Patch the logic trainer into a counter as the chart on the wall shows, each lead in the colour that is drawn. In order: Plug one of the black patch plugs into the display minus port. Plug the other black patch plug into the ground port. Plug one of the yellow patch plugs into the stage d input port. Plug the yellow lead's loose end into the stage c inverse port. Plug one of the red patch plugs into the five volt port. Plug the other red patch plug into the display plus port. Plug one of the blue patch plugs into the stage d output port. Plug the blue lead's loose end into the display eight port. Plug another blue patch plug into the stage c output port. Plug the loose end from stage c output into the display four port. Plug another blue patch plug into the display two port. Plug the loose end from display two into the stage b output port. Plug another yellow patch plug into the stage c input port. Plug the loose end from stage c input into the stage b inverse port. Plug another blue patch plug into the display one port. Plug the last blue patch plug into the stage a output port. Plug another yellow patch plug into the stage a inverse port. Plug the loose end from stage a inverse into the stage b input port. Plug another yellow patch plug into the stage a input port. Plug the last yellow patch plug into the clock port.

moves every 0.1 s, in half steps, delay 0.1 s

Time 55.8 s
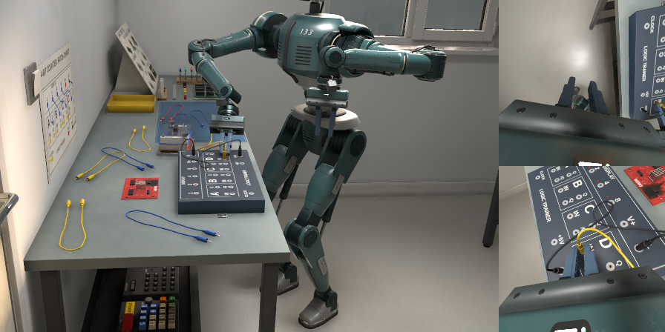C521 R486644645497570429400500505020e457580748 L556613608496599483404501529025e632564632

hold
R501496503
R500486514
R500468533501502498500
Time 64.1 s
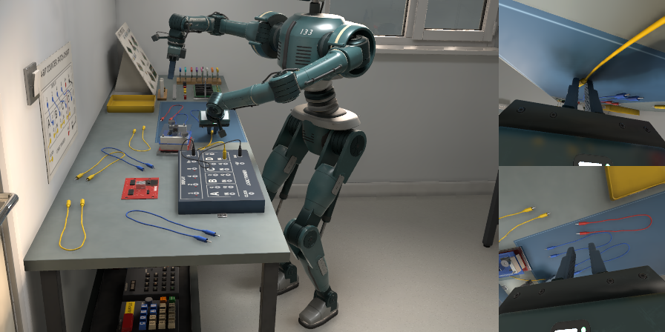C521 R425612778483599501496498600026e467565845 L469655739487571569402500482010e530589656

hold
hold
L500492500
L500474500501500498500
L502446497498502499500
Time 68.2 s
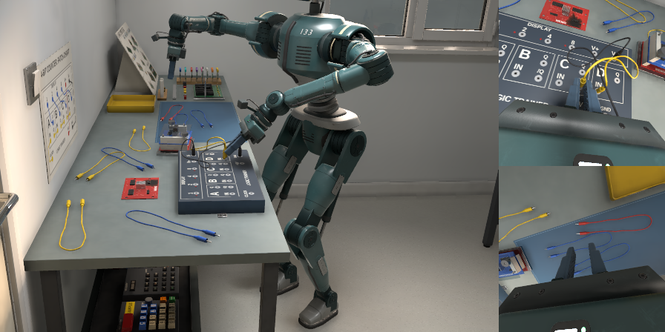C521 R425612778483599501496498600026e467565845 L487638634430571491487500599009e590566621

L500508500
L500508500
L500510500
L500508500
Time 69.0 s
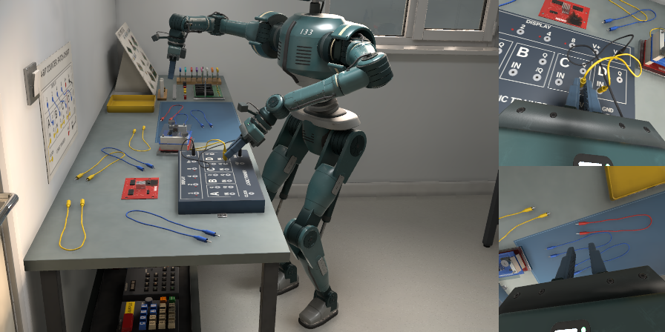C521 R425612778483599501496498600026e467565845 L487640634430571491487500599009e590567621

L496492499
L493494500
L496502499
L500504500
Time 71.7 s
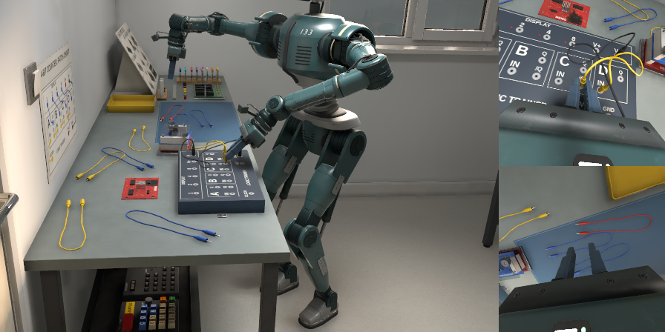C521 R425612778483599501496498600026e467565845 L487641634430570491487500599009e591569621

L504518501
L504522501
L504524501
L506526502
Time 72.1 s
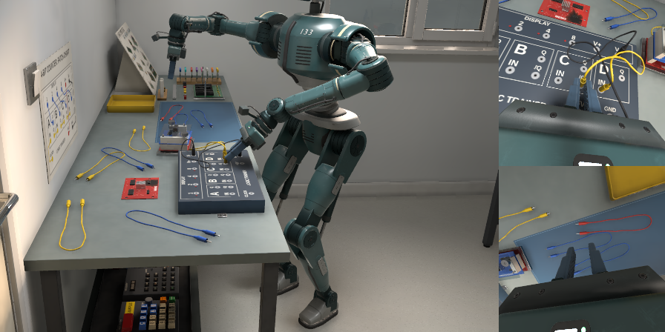C521 R425612778483599501496498600026e467565845 L487643634429570491487500599009e591570621

L507526500
L507532500
L507536500
L499502497501500498500
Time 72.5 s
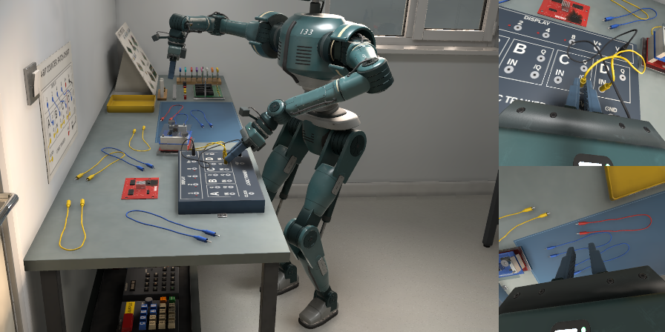C521 R425612779483599501496498600026e467565845 L487643634428569491488500599009e591571621

L501502498502500494500
hold
hold
hold
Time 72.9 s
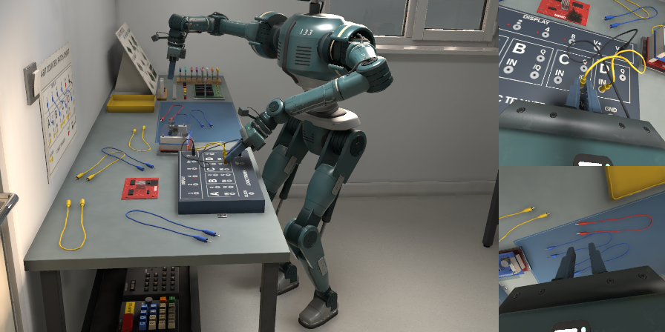C521 R425612778483599501496498600026e467565845 L487643634429570491488500599009e591570621

hold
L503504499501498498517
L504504501
hold
hold
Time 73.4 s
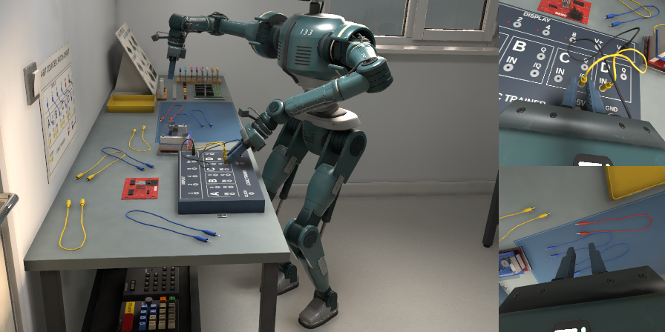C521 R425612778483599501496498600026e467565845 L488644634430571491487500599026e591570621

R500502500500502500500 L500496500
R499506502499508494500 L509490501
R499512502496518488500 L521478502
R499518504494536479500 L540460505
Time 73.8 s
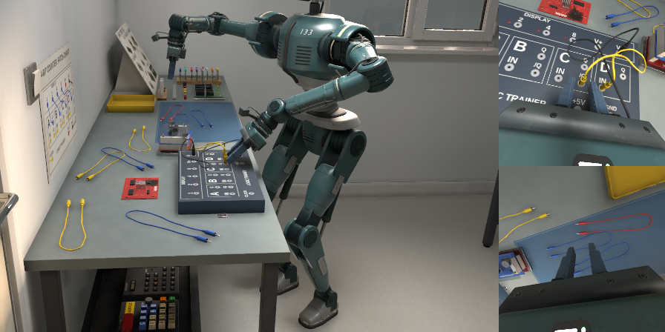C521 R424613779486599501500499600026e467565844 L489642634430571491487500599026e593569621

R498524506494552472500 L556442506499500497500
R496520507493562467500 L565432500500490493500
R493516507489564466500 L564426490502480489500
R492508504483564467500 L567432475505468482500
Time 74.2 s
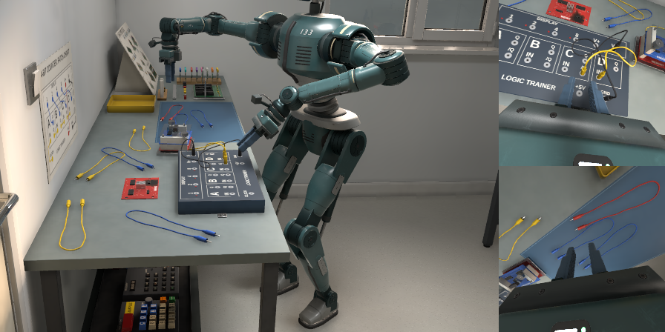C521 R424617780508600496542500591026e464565842 L502628633433573486480500598026e607563622

R492506504479566470500 L572440464507460478500
R490502501476566472500 L581458458509452475500e542480513
R487504501474564473500 L586474457512448474500e537484513
R486506500472564477500 L589486456514448476500
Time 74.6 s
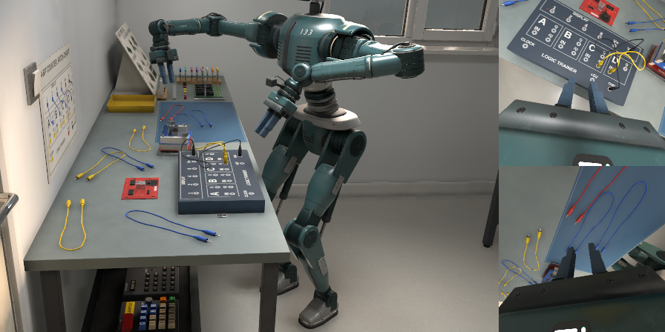C521 R422618780521595475575501566026e467566844 L516619627450583475454500589026e617559625

R483512501469566482500 L592494455515448477500
R480526501466566487500 L592496455517448478500
R477542502466564490500 L592496455519448479500
R477574499467558492500 L591494457522448481500
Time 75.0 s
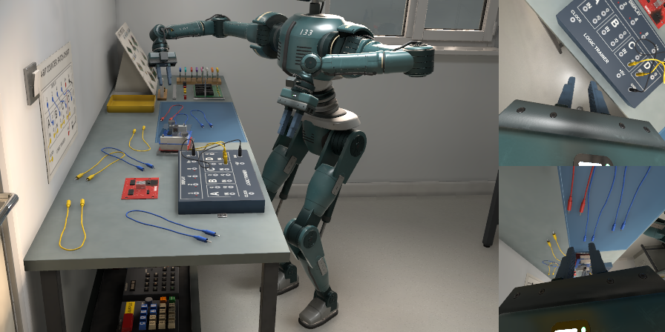C521 R418622781513583446597500524026e475568851 L534617618474592471426500567026e624561628

R478598500471552497500 L589492460523450484500
R482604502478538500500 L578488465520456487500
R488590504489522502500 L565484471517464489500
R494566501496510502500 L545486479512474493500
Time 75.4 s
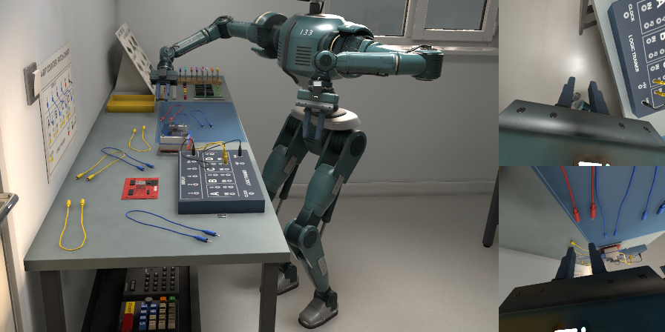C521 R415641781495571430600499492026e475568852 L552615610492598480408500539026e631564632

R499542502 L528492487507484497500
R500518500 L513496494504492498500
hold
hold
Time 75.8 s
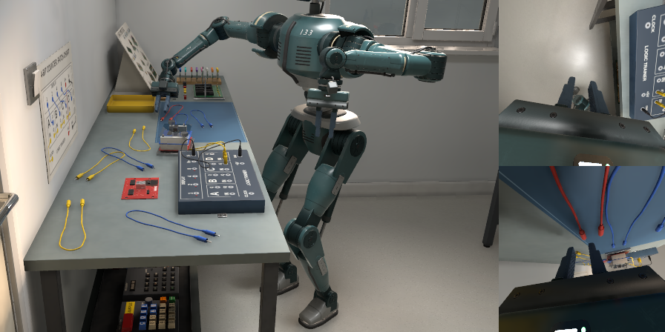C521 R414649781492571430599500490026e474569850 L557613608496599484404501529026e632565632

hold
hold
R501502498
R502506497498498499500
R505510496498496499500
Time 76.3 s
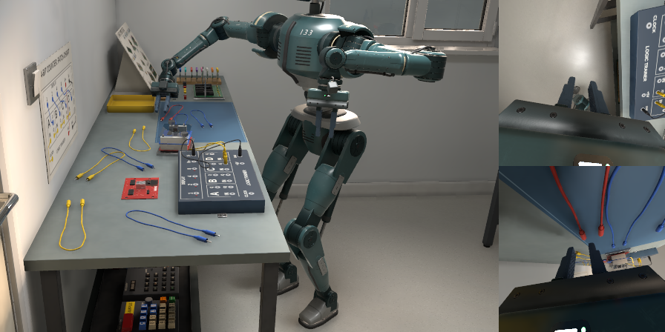C521 R414649781493571430600500490026e473569850 L557613608496599484404501529026e632564632

R505510496
R503510495500498500500
R502512497
R500512500
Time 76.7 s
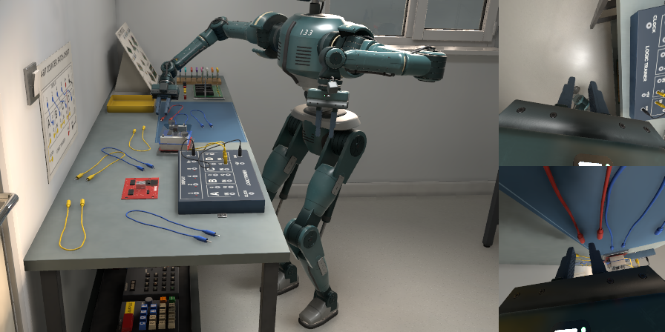C521 R415651780494570429600500492026e472569849 L557614608496599484404501529026e632564632

R499512502
R500512500
R500512500
R500512500
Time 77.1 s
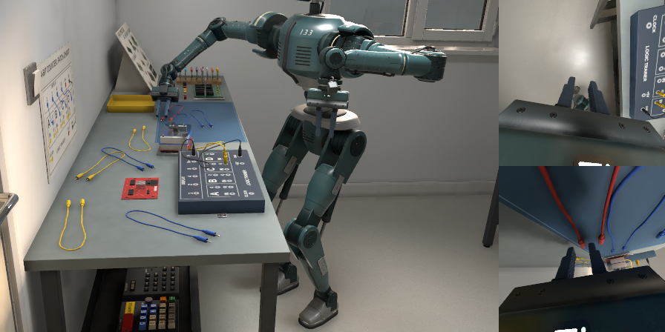C521 R415654780494570429600500492026e471570848 L557614608496599484404501529026e632564632

R500512500
R500512500
R500512500
R500500500
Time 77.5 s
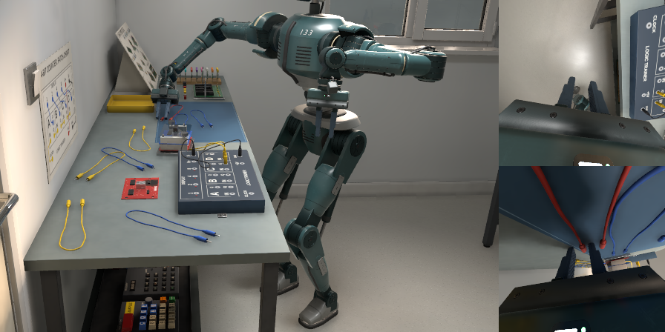C521 R415655780494570429600500492026e470570847 L557613608496599484404501529026e632564632

hold
hold
hold
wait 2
R500500500500500500474
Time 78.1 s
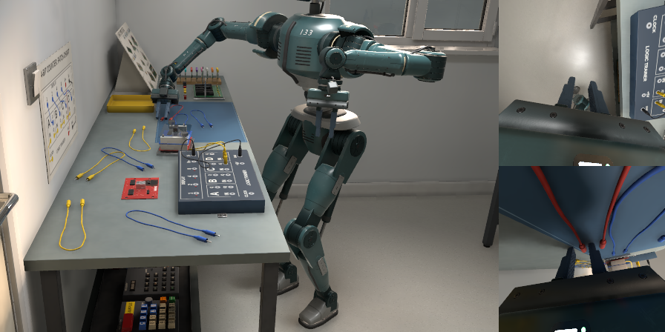C521 R415655780494570429600500492026e470570847 L557614608496599484404501529026e632564632

hold
hold
hold
hold
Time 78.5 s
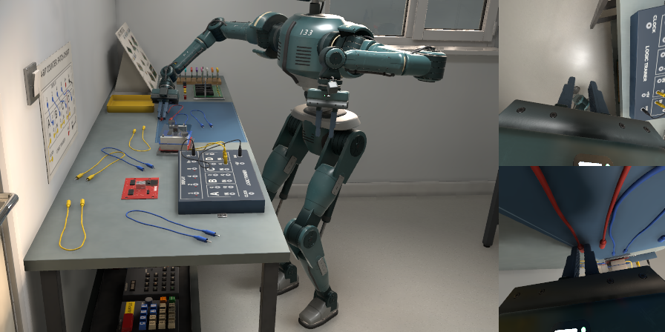C521 R415655780494570429600500492010e470570847 L557613608496599484404501529026e632564632

R500488500
R500470500
R506440494502494501500
R516410484504486501500
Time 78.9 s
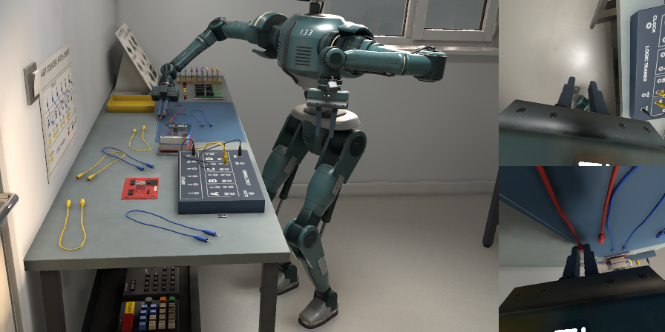C521 R416649780495571430600500493009e473569849 L557613608496599484404501529026e632564632

R530396465514470500500
R549400444523454501500
R561414430530442505500
R566426422532434509500
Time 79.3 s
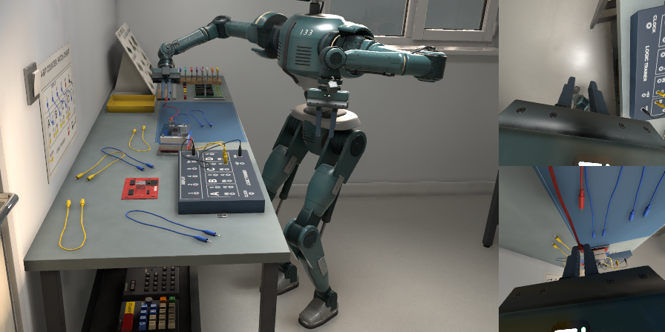C521 R424629769513580442598501522010e472568849 L557613608497599484404501529026e632564632

R568438416533432512500
R569452411531430515500
R570466409528430519500e427480408 Le499500502
R570476405525430524500e429472390
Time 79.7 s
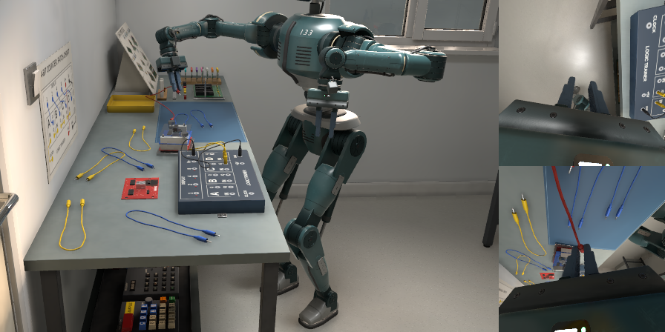C521 R438618751525592471575500566010e458566834 L557613608497599484404501529026e632564632

R568482401523432527500
R566488400519432529500
R564490396513432530500
R564494393509432533500e473468357
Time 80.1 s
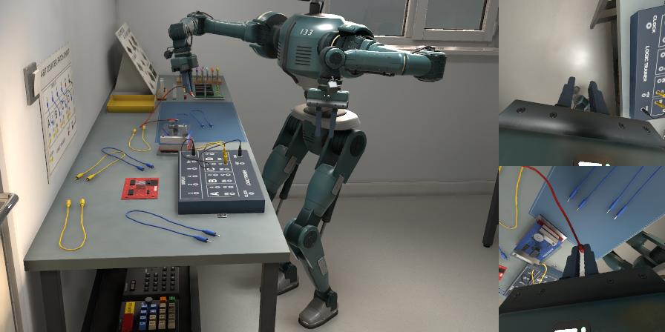C521 R452615730513599495534500594010e446560807 L557613608497599484404501529026e632564632

R563496391507432533500
R564498389501432534500
R564498386497432534500
R562500385492430533500
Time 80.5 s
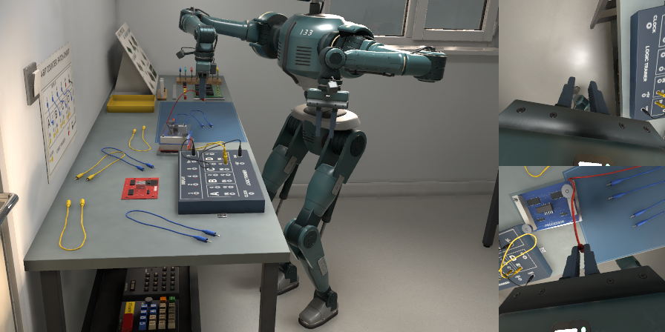C521 R465614706489599498485500599010e446554778 L557614608497599484404501529026e632564632

R564500382489430531500e532480387
R564500382485432531500
R564502382481432528500
R566502383478430526500
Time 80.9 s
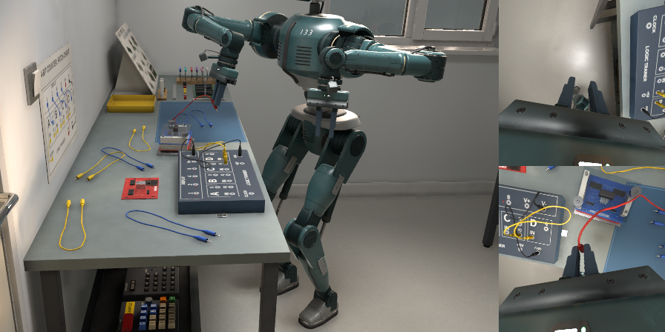C521 R478614682472594479439500580010e453552755 L557613608497599484404501529026e632564632

R565504385473430523500
R564506389471430519500
R560516398468430515500
R554526411466430511500
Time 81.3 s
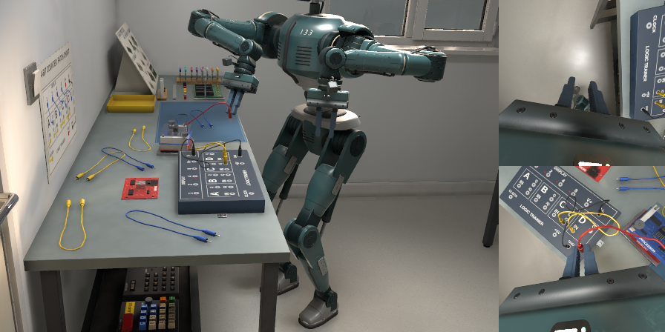C521 R492616659477583448408500540010e459555745 L557613608496599484404501529026e632564632

R541554431468440508500
R526586450476454503500
R515594452484470502500
R503574442
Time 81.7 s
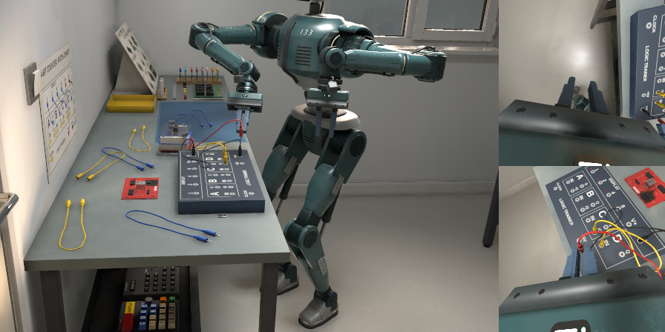C521 R499630646495571430400499507010e459568742 L557613608497599484404501529026e632564632

R497544443
R494520458
R494506477
R497500491
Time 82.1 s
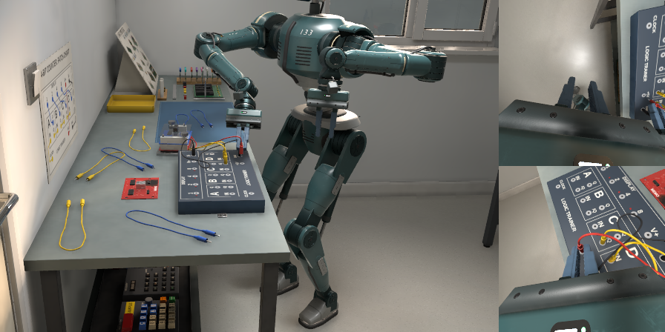C521 R499636637496571429400499505010e464572737 L557614607496599484404501529026e632564632

hold
hold
hold
hold
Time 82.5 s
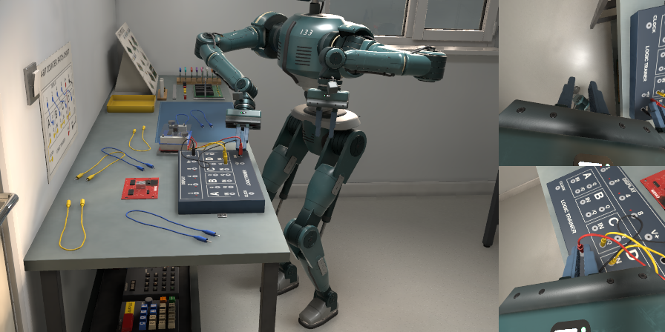C521 R498636637496571429400499505010e464572737 L557614608496599484404501529026e632564632

hold
hold
hold
hold
R504510498
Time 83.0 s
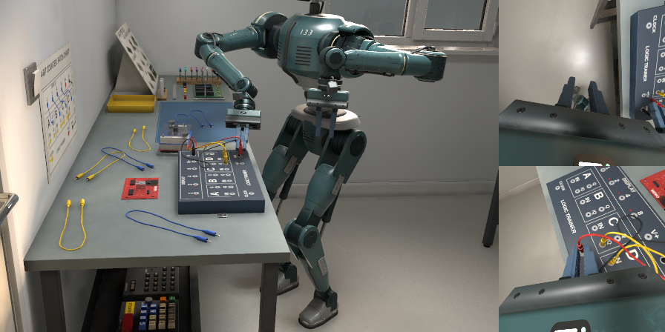C521 R498636637496571429400500506010e464572737 L557614608496599484404501529026e632564632

R511516495
R511518495
R504514498
R500510500
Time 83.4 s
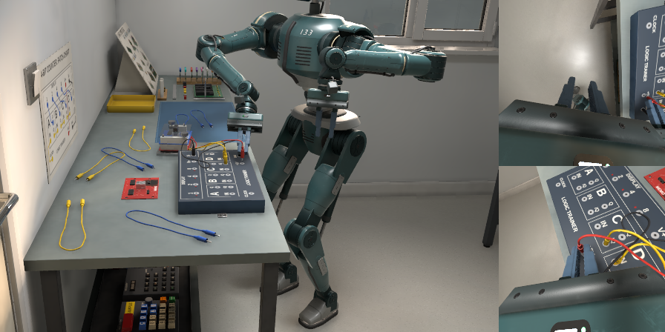C521 R500639636496571430400500506010e466575735 L557614607496599484404501529026e632564632

R499508502
R500508500
R498510499
hold
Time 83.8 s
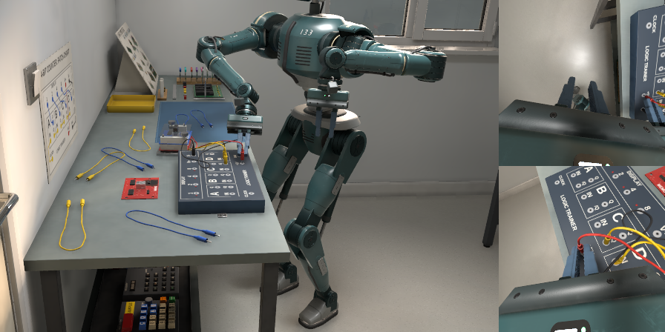C521 R500641636496571429400500505010e466576735 L557613608496599484404501529026e632564632

hold
R498502499
hold
hold
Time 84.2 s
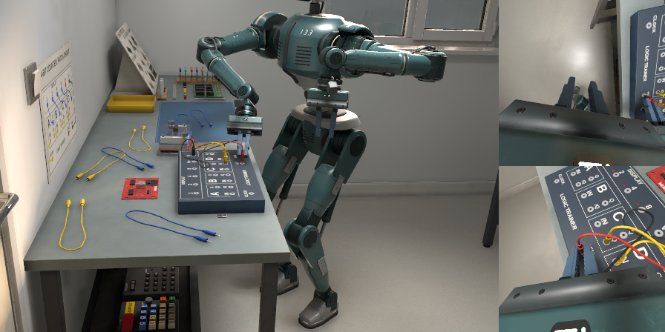C521 R500641636496571429400500505010e466576735 L557613608496599484404501529026e632564632

hold
hold
hold
hold
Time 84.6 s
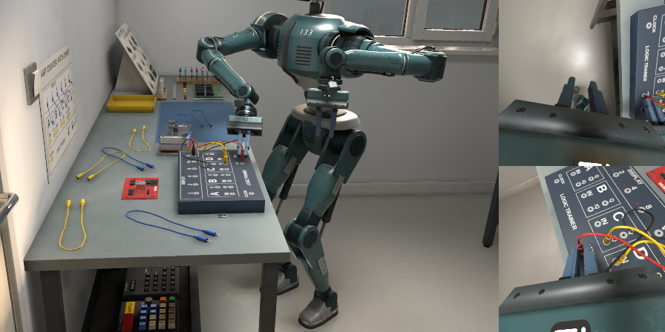C521 R500641636496571429400500505010e466576735 L557613608496599484404501529026e632564632

hold
hold
hold
hold
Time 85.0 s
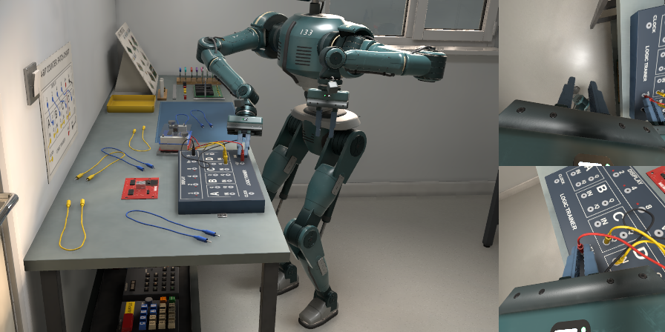C521 R500641636496571429400500505010e466576735 L557613608496599484404501529026e632564632

R498502499500500500500
hold
hold
hold
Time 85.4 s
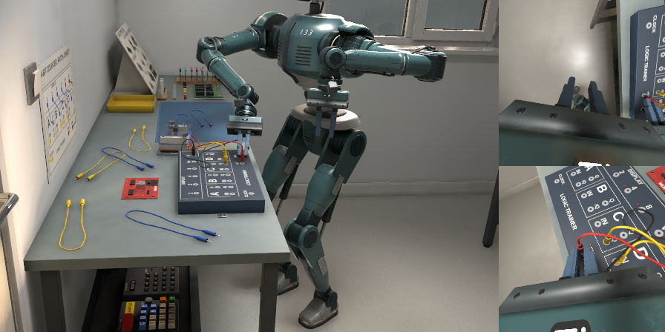C521 R500641636496571429400500505010e466576735 L557613608496599484404501529026e632564632

hold
hold
hold
hold
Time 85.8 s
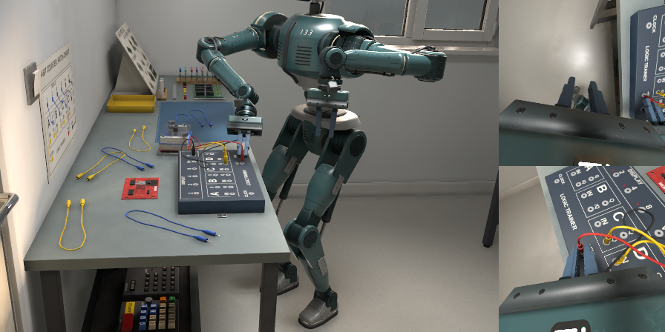C521 R500641636496571429400500505010e466576735 L557613608496599484404501529026e632564632

hold
hold
hold
hold
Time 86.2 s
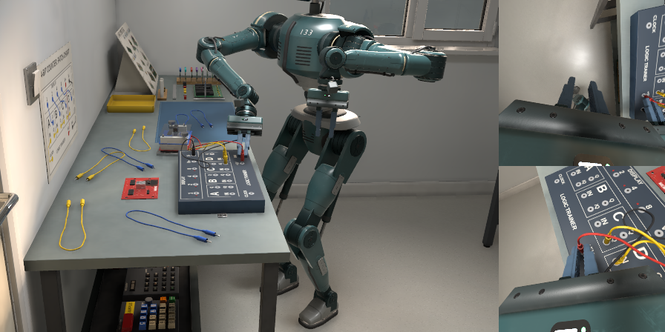C521 R500641636496571429400500505010e466576735 L557613608496599484404501529026e632564632

hold
hold
hold
hold
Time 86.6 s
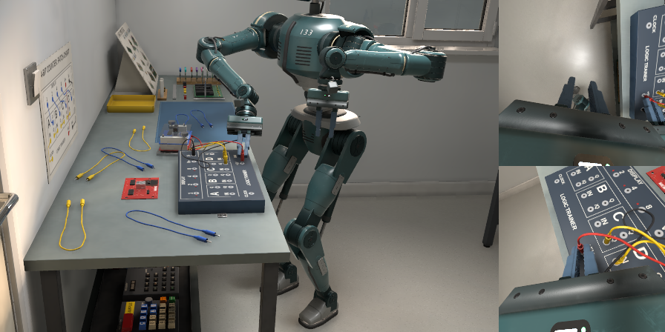C521 R500641636496571429400500505010e466576735 L557613608496599484404501529026e632564632

hold
hold
R500504500
R499506502
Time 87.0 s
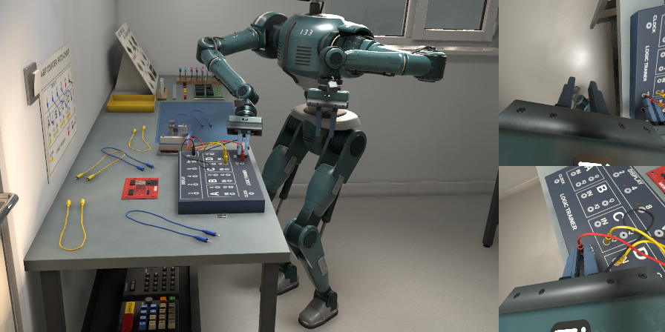C521 R500641636496571429400500505010e466576735 L557613608496599484404501529026e632564632

R499510502
R499514502
R499516502
R499518502
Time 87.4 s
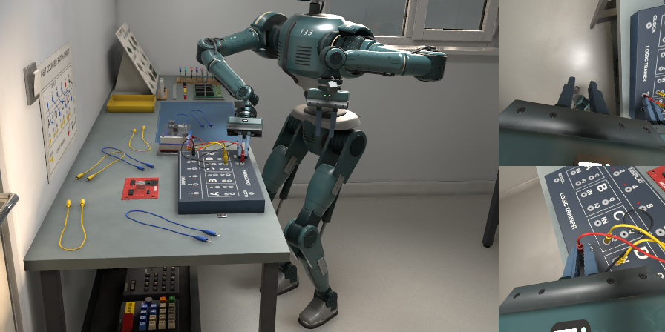C521 R500642636496570429400500505010e466577736 L557613608496599484404501529026e632564632

R499522502
R499524502
R498524503
R498526503
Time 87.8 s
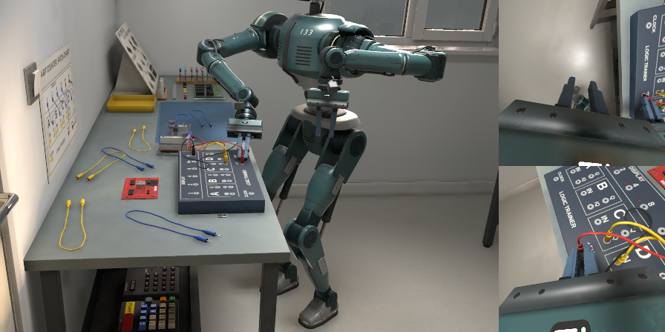C521 R500643636496569428400500505010e466579736 L557613608496599484404501529026e632564632

R499532504
R499536504
R498502499503500499500
R498502499506500499500
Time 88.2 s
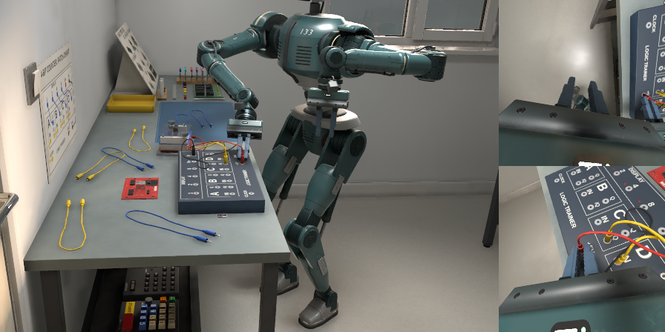C521 R500644636496568427400500505010e466579736 L557613608496599484404501529026e632564632

hold
hold
hold
hold
R500502500503502499517
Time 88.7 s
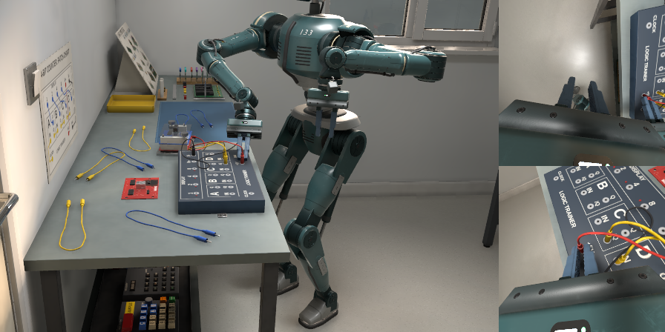C521 R500644636497570428400500505010e466578736 L557613608496599484404501529026e632564632

R499502502
hold
hold
R501494503
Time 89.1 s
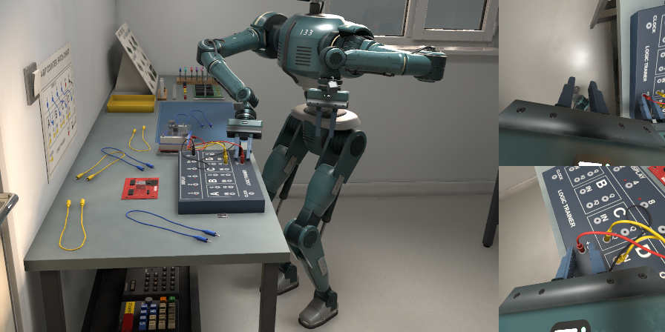C521 R500644636496571429400500506027e466578736 L557613607496599484404501529026e632564632

R502480508
R498460521
R495432540502504501500
R485416562504510501500
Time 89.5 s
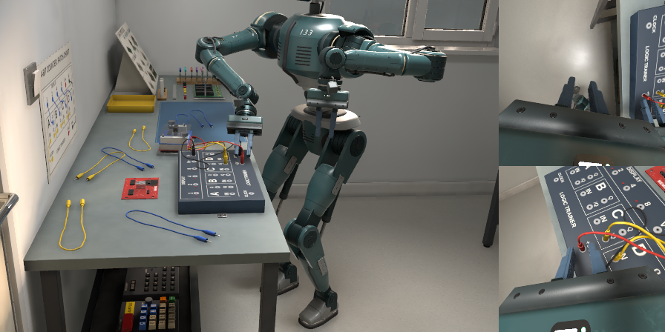C521 R500638639496571429400500506027e462572739 L557614607496599484404501529026e632564632

R466420583510522499500
R447438602516532498500
R436454611517536497500
R430468617517538497500
